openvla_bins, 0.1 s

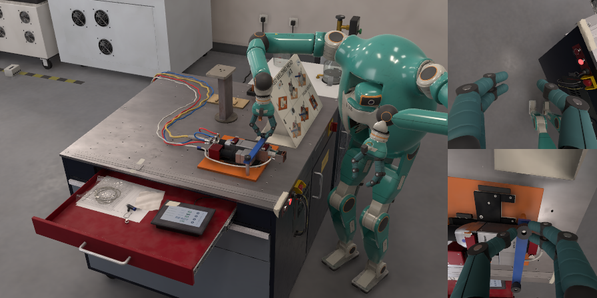R 162 -65 2132, 3 85 53, 96 11 -24, 17, tips 0 -16 145, 12 17 146, -12 17 146. L 483 103 1786, -26 92 30, -63 -40 67, 47, tips 0 33 146, 12 -32 146, -12 -31 146. Base. Camera 2002, -3 -84 -54

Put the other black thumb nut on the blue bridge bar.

129 128 128 129 167 151 3 128 127 129 128 129 128 128 128 128 128 128 128 128 128 128 96 128 128 128 128 128 128 128 128 128 128 128 128
